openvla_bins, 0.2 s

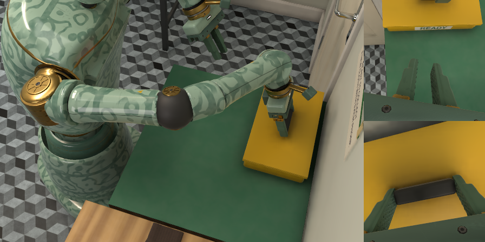R 291 -2 1192, 33 64 70, -33 77 -55, 79. L 101 -186 1156, 47 73 50, -57 68 -46, 20. Camera 1041, 0 -57 -82

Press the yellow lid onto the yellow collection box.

128 128 128 128 128 128 255 128 128 128 128 128 128 47
